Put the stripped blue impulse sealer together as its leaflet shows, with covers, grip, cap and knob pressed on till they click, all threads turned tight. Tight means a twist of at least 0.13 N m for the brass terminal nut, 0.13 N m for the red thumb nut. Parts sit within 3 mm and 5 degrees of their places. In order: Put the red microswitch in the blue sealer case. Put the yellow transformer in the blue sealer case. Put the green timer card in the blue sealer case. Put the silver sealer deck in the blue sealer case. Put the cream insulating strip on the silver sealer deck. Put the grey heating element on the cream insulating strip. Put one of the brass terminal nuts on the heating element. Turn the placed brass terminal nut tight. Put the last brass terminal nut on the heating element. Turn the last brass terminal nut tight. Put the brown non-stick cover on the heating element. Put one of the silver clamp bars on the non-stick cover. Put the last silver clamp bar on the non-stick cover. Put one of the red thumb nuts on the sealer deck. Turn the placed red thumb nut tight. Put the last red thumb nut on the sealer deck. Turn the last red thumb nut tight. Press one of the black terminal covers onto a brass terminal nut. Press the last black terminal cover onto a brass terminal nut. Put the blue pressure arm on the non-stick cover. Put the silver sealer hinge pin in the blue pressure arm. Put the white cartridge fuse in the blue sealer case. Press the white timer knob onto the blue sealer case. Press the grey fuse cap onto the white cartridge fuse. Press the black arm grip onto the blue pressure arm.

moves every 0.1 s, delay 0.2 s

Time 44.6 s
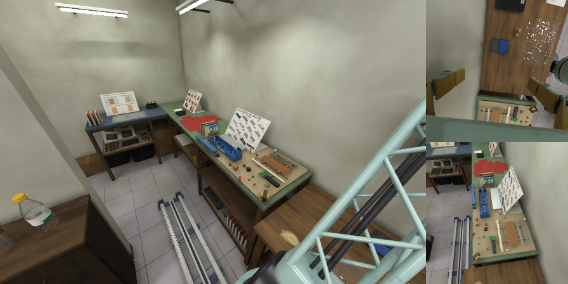C532 R699598363500600500415500447176e606465308

hold
R495499502500501500500
R487498505500502500460
R474498510500504500460
R463501515500505500460
R454504518500506500460
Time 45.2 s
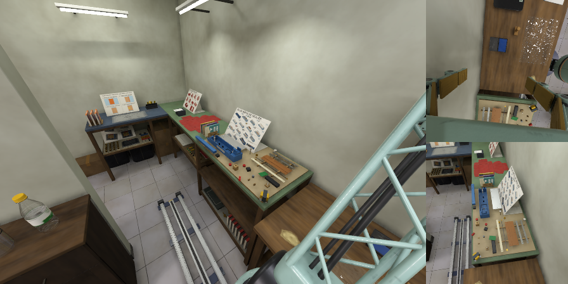C532 R696598363500600500415500448168e604464308

R450506520500507500460
R449507520500508501460
R448509521500508501460
R449510520500507502460
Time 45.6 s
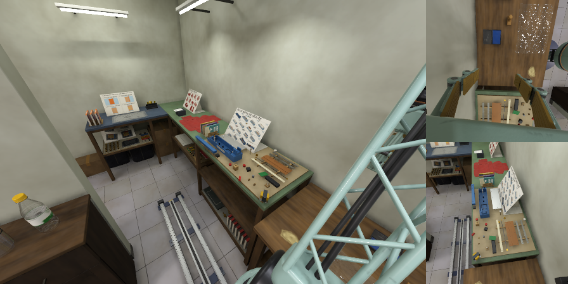C532 R676600372501600500410501457103e593459309

R449510520501507502460
R449511520501508502461
R449512520501508502500
R449513521501507502500
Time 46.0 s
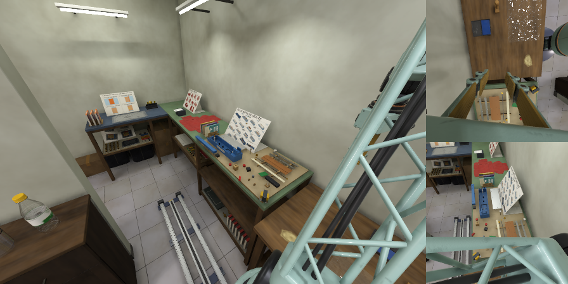C532 R658604379502600499406501466052e583456311

R449514520501507502500
R449514520501508502500
R450514520501508502500
R450515521501507502500
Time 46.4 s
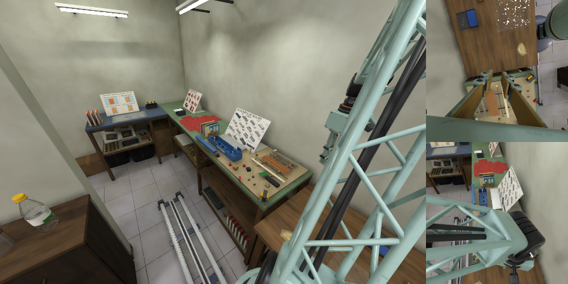C532 R634610388502600499402502478028e574455314

R449516520501507502500
R451517520501507502500
R451518519501507502500
R451519520501507502500
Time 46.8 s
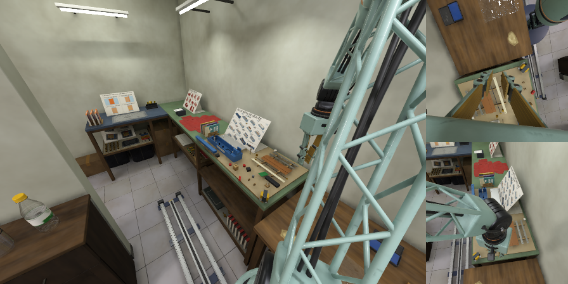C532 R616615396502600499401502487028e567454319

R450520520501508502500
R451521520501508503500
R452522520501507503500
R453523519502507502500
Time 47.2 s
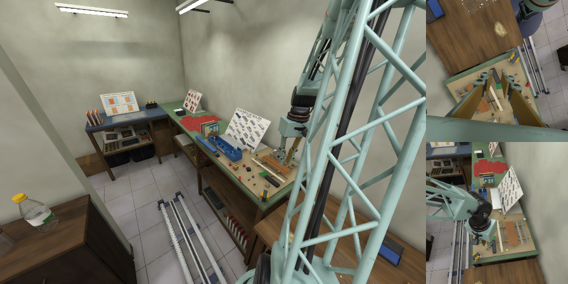C532 R596623403502600499400502498028e560456327

R453525519502507502500
R453526518501506502500
R455529519501506502500
R456531519501506502500
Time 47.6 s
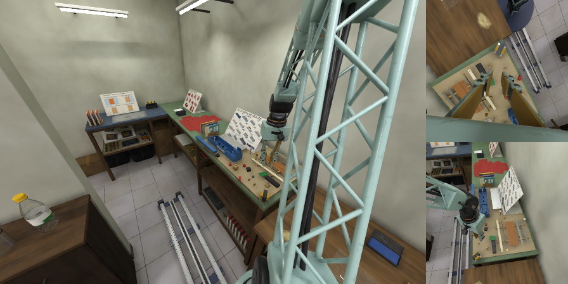C532 R576632411502600499400502509028e554459336

R458533518502506502500
R461537517502506503500
R463540515501506502500
R471542512501505502500
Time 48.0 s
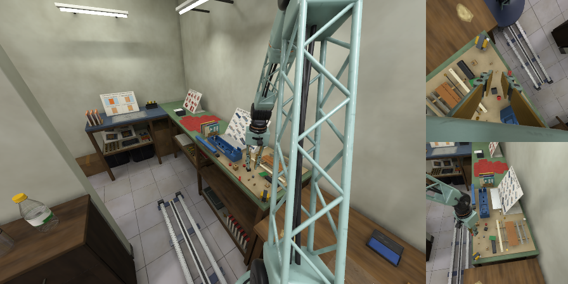C532 R556647419502600499402502519028e546465350

R477542510501503502500
R486536506502502502500
R493526504
R497517501
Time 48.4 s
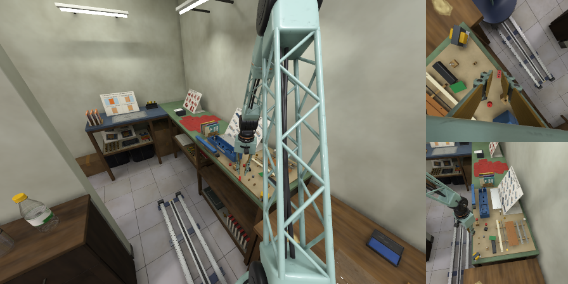C532 R545662423502600498403502525028e540475365

R500511501
R500506501
R501502500
hold
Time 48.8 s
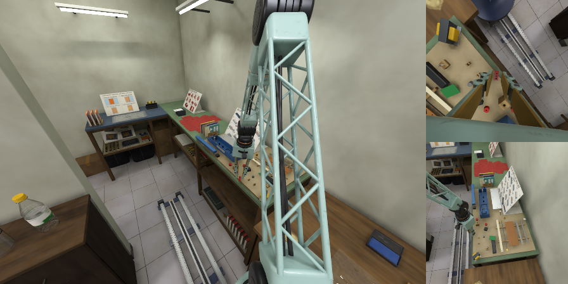C532 R543670424501600500403501526028e540480371

R500500500
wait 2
R500501500
R499505499
R499509498500499500500
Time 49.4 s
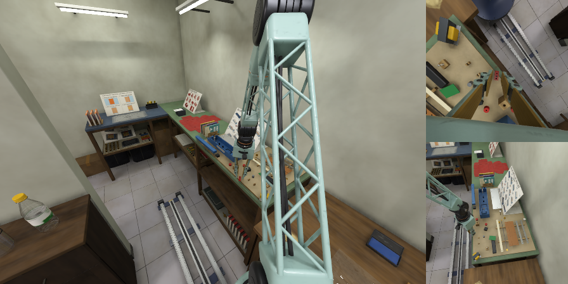C532 R543671425500600500403500526028e540480371

R499511499
R500510500
R500508500
R500506500
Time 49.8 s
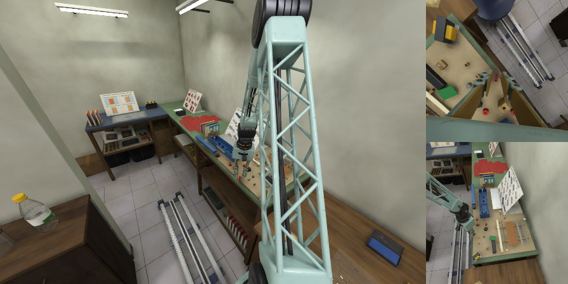C532 R543674424500600500403500525028e540482374

hold
hold
R500499500500500500479
hold
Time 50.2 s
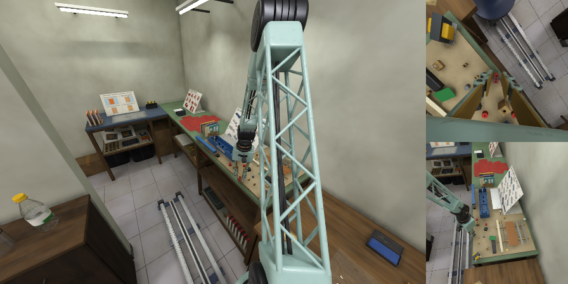C532 R543676424500600500403500525028e540484376

hold
hold
hold
hold
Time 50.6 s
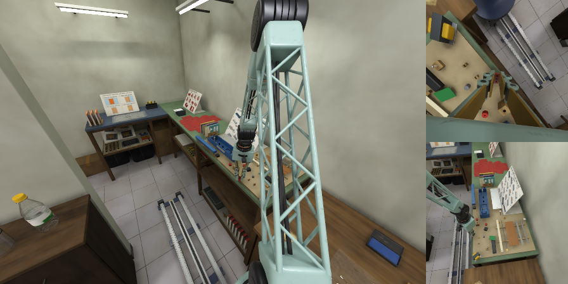C532 R543676424500600500403500525014e540484375

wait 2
R500491502
R498481505500499500500
R495469514500497500500
R492466525500494500500
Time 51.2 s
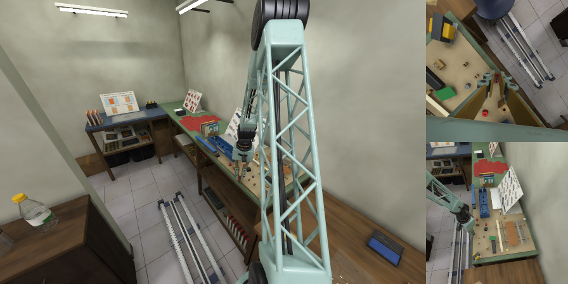C532 R543675424500600500403500525014e540483374

R489466537499492500500
R486471545499491500500
R485478551500490500500
R484482552500489500500
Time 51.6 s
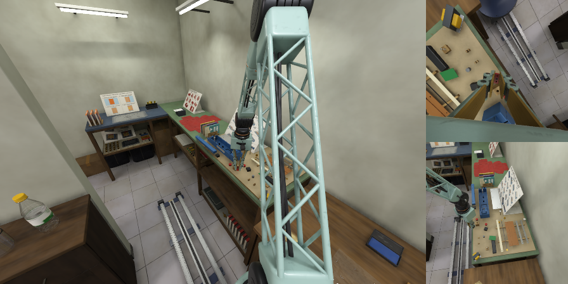C532 R540662434500600500402500518014e538478369

R484486553501489501500
R483488555502489501500
R483492555502489501500
R483494556502489500500
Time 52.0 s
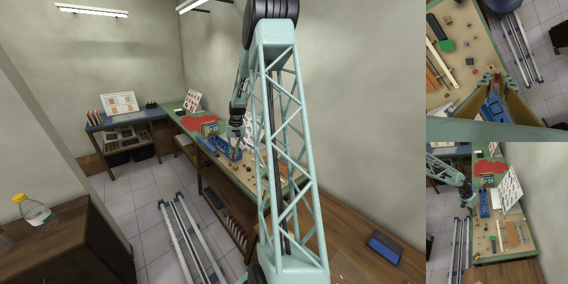C532 R533652457501600498400501501014e534483375

R483497556502489500500
R483498556502488501500
R483500556503488501500
R483503556503489501500
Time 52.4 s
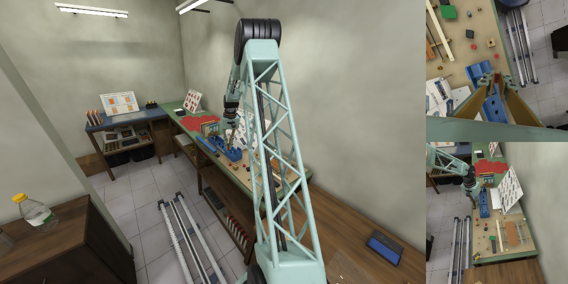C532 R527650477501600498401500487014e530493385

R482505556503489500500
R483507556503488500500
R483510556502488500500
R484514555503489501500
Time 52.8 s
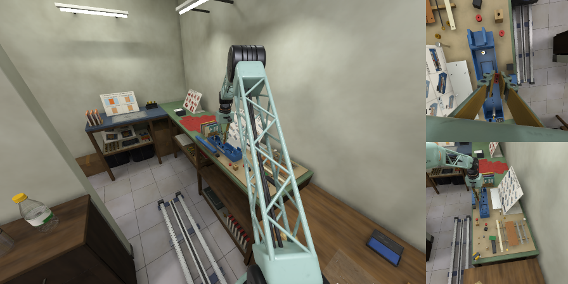C532 R520649499500600498404500471014e526508398

R484519553503490501500
R485521549503490501500
R487526542503492501500
R489530534503493500500
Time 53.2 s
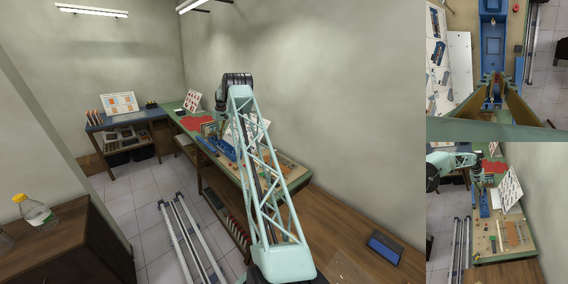C532 R512654524500600498411499455014e522532412

R493528523
R496522513502497500500
R499515505
R500509502
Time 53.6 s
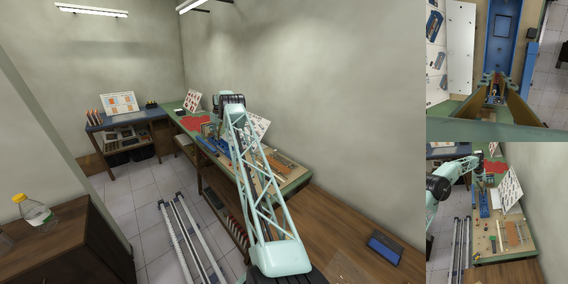C532 R509664535501600498415500448014e520555421

hold
hold
hold
hold
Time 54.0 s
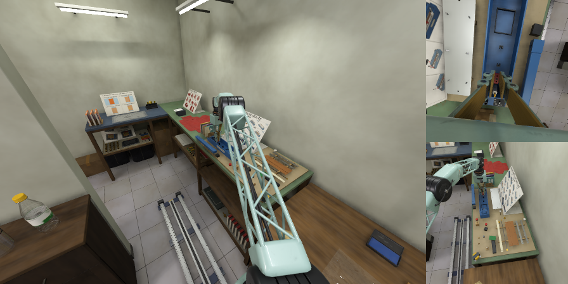C532 R508668537500600500415500447014e519558422

hold
R500501500
R500502500499501499500
R500502500498501498500
R500503500497501498500
R500505499
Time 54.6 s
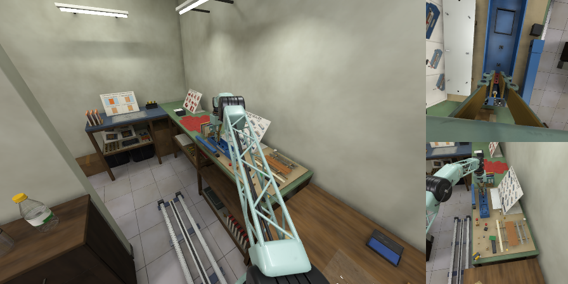C532 R508668537501600499415500447014e519558422

R500506499
R500507500
R500508500
R500508500
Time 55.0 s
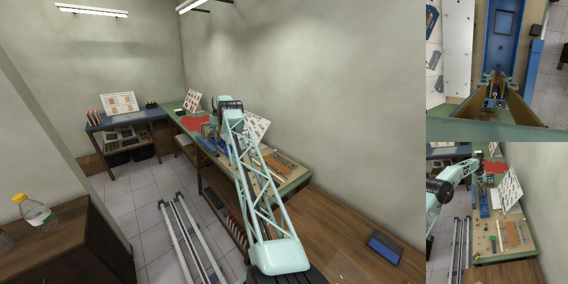C532 R508670536502600497415500448014e519564424

R500506500
R500503500
hold
hold
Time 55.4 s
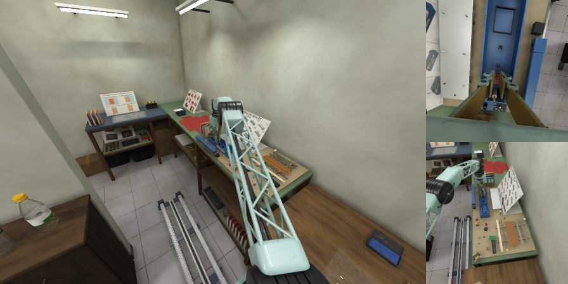C532 R508673536502600497415500448014e518565424

R500501501500500500510
R500501501499500500506
hold
hold
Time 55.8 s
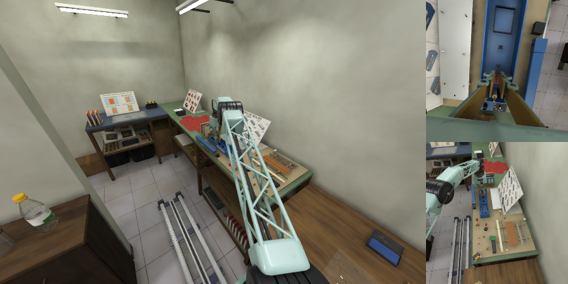C532 R508673536502600497415500448014e518565424

hold
hold
hold
hold
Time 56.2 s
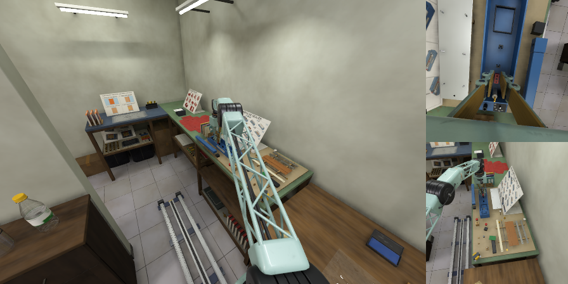C532 R508673537502600496415500448020e518567425

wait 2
R501491498
R502481495
R505469487501500500500
R508465478
R511465469
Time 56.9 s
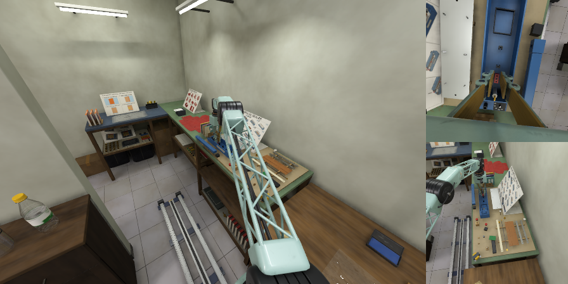C532 R509670536502600496415500448020e519563423

R513470465
R515475460
R516476455499500500500
R517477451
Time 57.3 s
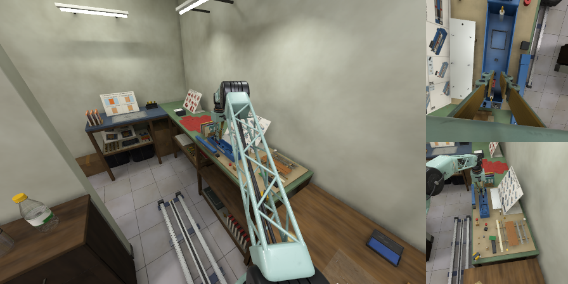C532 R512658527502600498415501448020e521537414

R518481450499500500500
R519484449
R519486448498500501500
R519489448
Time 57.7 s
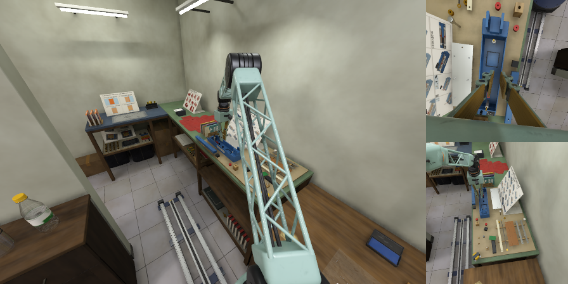C532 R520648505502600500415502448020e526511400

R520491447
R519493447498500500500
R519495448
R519498448498500500500
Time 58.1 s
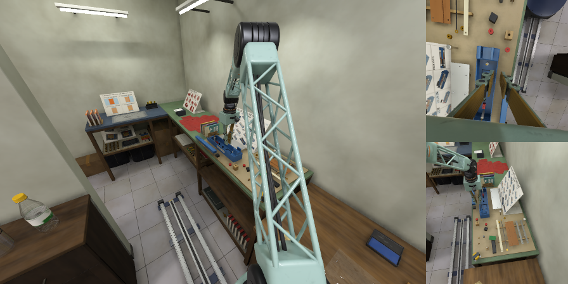C532 R528644484501600501415501448020e531493385

R519501448
R518504452
R515508459498500500500
R511511471
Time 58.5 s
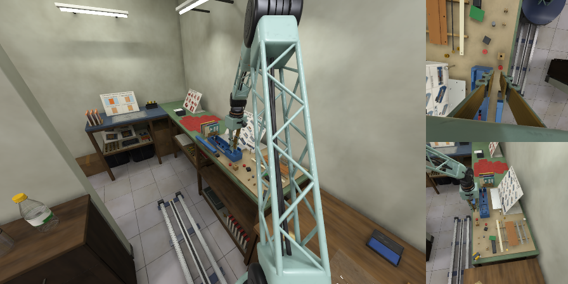C532 R534642465500600502415501447020e535480371

R507511482
R503510492
R501508497
hold
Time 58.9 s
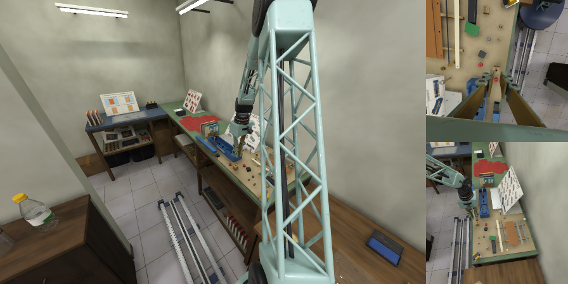C532 R540646449500600502415501447020e538476366

R500501501
hold
hold
hold
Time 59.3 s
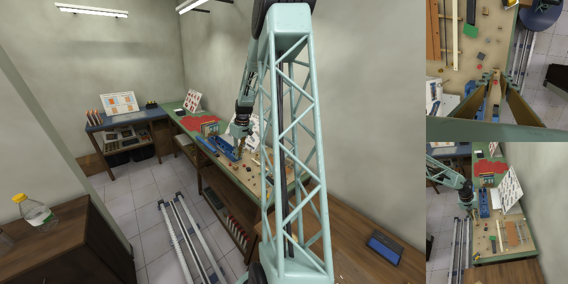C532 R541648448500600500415500447020e538477367

hold
R500499500e500501498
Re500504495
Re500506493
Re500508492
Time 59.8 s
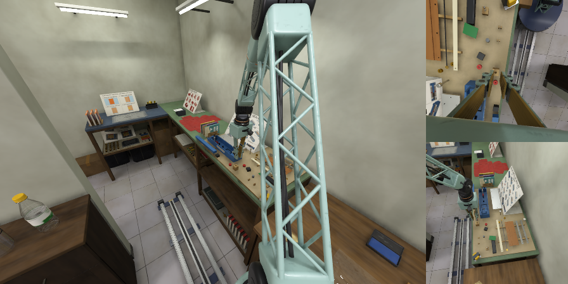C532 R541648448500600500415500447020e538477367

Re500509491
Re500511490
Re500512489
R500499500e500513488
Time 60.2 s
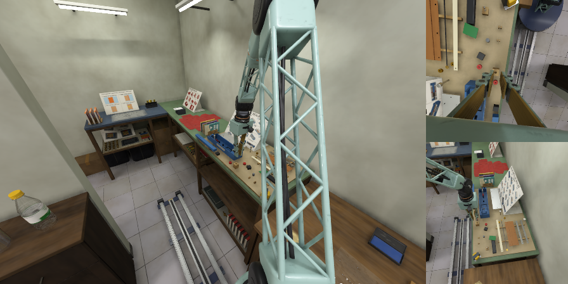C532 R541643448500600500415500447020e538475364

Re500514488
Re500515489
R500500500e500514490
Re500514491
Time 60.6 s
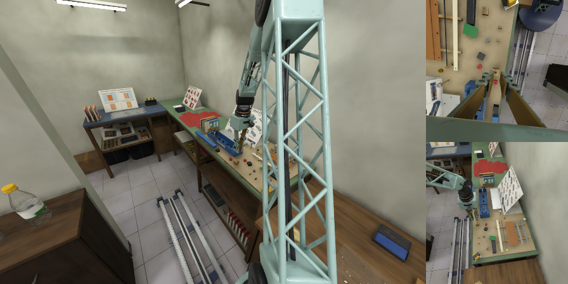C532 R541634448500600501415501447020e538471359

Re500513492
Re500511494
R500501500e500508496
Re500506498
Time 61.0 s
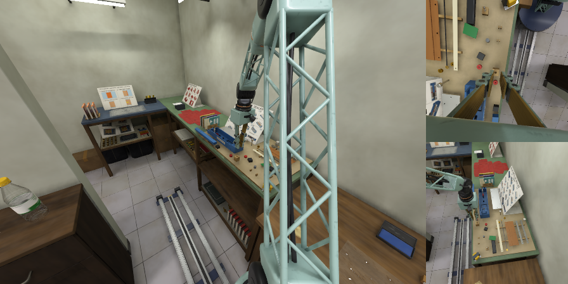C532 R541626448500600500415501447020e538469354

hold
hold
hold
R504497493500498500500
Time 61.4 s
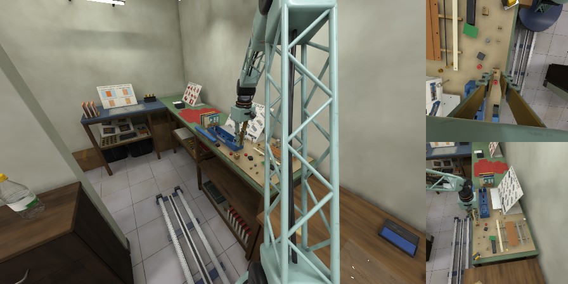C532 R541622448500600500415500447020e538467353

R509494484500496500540
R516493471500492500540
R522497462500489500540
R526501453499487500539
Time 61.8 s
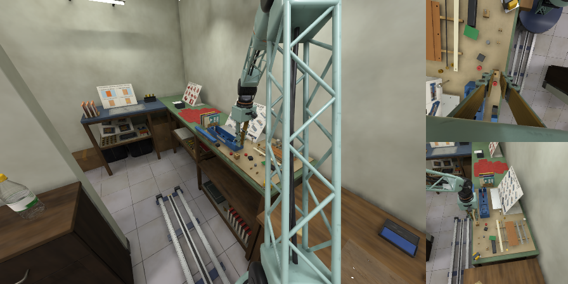C532 R542622446500600500416500446020e538466350

R528504450499487500500
R528507450499486500500
R528509451498486500500
R528512452498487499500
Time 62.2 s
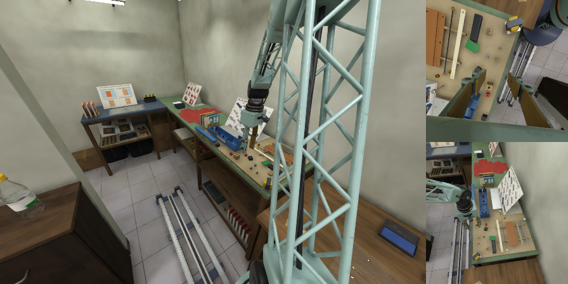C532 R552621427500600501427501432072e543459338

R528515452498487499500
R527517452498487499500
R526521455498487499500
R521524462498489498500
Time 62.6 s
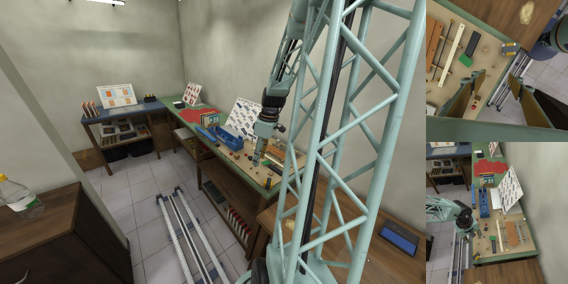C532 R564626407499600501442500419072e548455328

R516525470498492498500
R510521482498496499500
R505516491498498499500
R502510497
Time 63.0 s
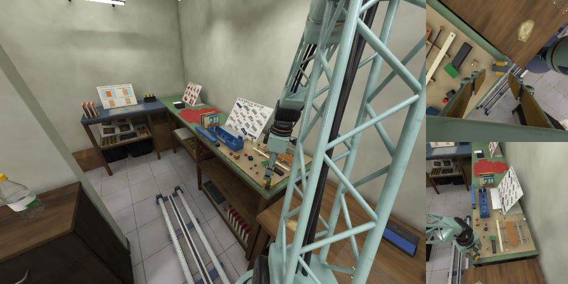C532 R573635391499600501456500410072e553454325

R500506499
R500503500500500499500
hold
hold
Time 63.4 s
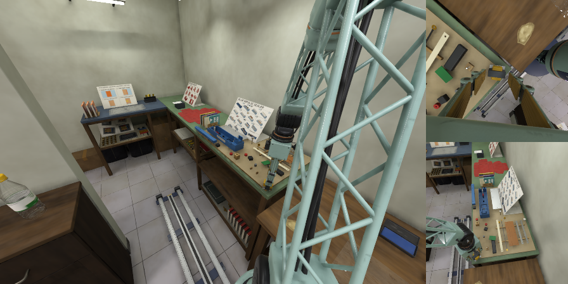C532 R574640389499600500457499410072e555456329

hold
hold
R501505501500499500500
R501511501
R500514500
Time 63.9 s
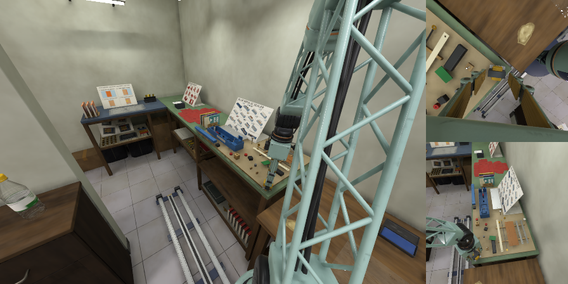C532 R574640389500600500457500410072e555456329

R500513500
R500510500
R500507500
R500502500
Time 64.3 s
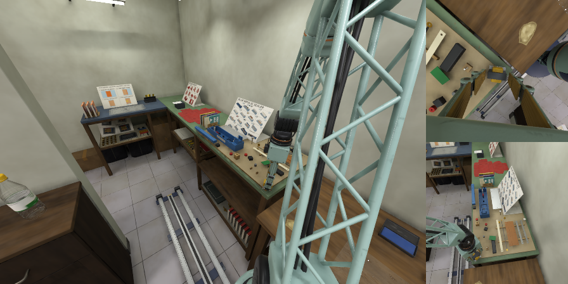C532 R574645389500600500458500409072e556458333

hold
hold
R500500500500500500477
hold
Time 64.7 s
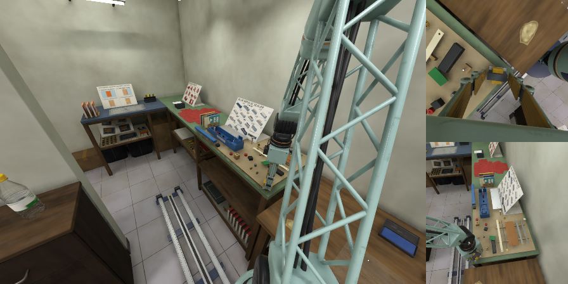C532 R574647389500600500458500409072e557459335

hold
hold
hold
hold
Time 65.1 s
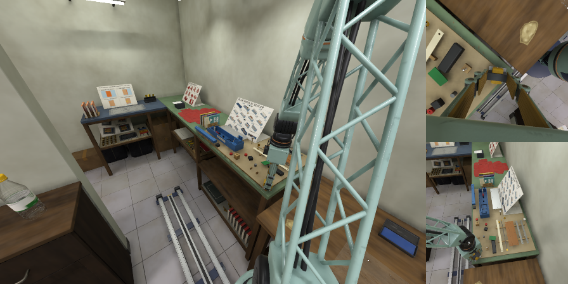C532 R574647389500600500458500409058e557459335

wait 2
R499491501
R499481503500499500500
R496467509500497500500
R494459517500496500500
R489457526500494500500
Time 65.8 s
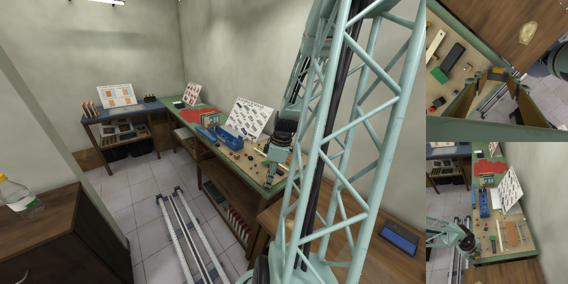C532 R574644390500600500459500409057e556458332

R486460534500491500500
R484466540500490500500
R483471544500489501500
R482476546501489501500
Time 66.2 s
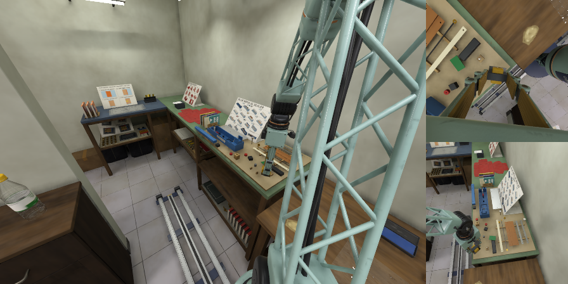C532 R571629397500600500465500406057e550454325

R482478548501488501500
R481480549502488501500
R481483550502488501500
R480486550502488501500
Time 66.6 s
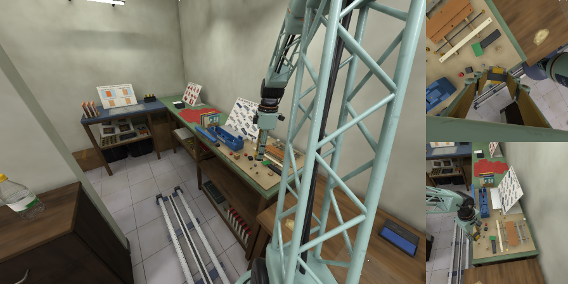C532 R564618415501600498480498402057e546456330

R481489550502487501500
R480490551502487501500
R480492551502488501500
R480494552502488501500
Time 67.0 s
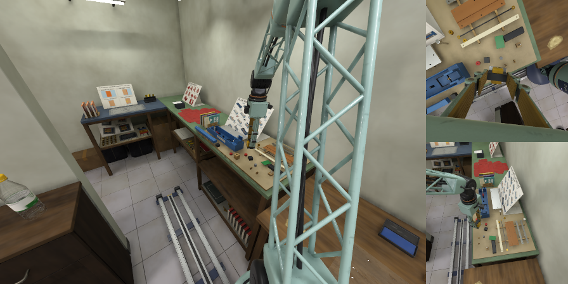C532 R555610438501600498500498400057e543461342

R480496552502487501500
R480498552502487501500
R480500552503487500500
R480503552503487500500
